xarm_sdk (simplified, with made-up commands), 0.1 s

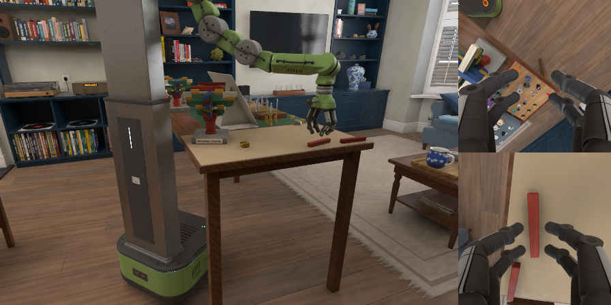R 171 -707 877, 0 0 -100, 46 89 0, 28, tips 18 -22 147, 18 22 147, -18 22 147, -18 -22 147. L 483 571 1200, 0 0 -100, 4 100 0, 43, tips 18 30 147, 18 -30 147, -18 -29 147, -18 29 147. Base. Camera -934 -906 1158, 82 46 -33, 49 -87 -1
right.set_servo_cartesian([171.4, -706.6, 876.6, 179.9, -0.2, 152.6])
right.set_gripper_position(188)
right.move_thumb(18.4, -22.0, 146.6)
right.move_index(18.4, 22.0, 146.7)
right.move_middle(-18.4, 22.0, 146.8)
right.move_ring(-18.4, -21.7, 146.8)
left.set_servo_cartesian([483.1, 570.8, 1200.2, 179.9, 0.2, 177.6])
left.set_gripper_position(293)
left.move_thumb(18.4, 29.5, 146.5)
left.move_index(18.4, -30.0, 146.9)
left.move_middle(-18.4, -29.4, 146.6)
left.move_ring(-18.4, 29.1, 146.7)
base.move(0.0, 0.0, 0.0)

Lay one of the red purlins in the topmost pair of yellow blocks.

right.set_servo_cartesian([171.4, -707.3, 869.1, 179.9, -0.2, 152.6])
right.set_gripper_position(187)
right.move_thumb(18.4, -22.1, 146.9)
right.move_index(18.4, 21.9, 147.2)
right.move_middle(-18.4, 22.3, 146.9)
right.move_ring(-18.4, -22.0, 147.0)
left.set_gripper_position(296)
left.move_thumb(18.4, 30.0, 147.0)
left.move_middle(-18.4, -29.6, 146.6)
left.move_ring(-18.4, 28.8, 146.6)
base.move(0.1, 0.0, 0.0)
